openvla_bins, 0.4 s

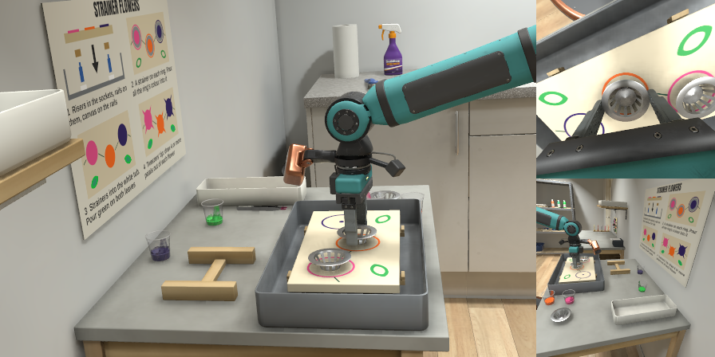R 171 101 1253, 8 96 28, -34 29 -89, 75. Camera 550, -8 -95 -29

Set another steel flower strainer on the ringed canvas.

128 128 129 128 128 128 161
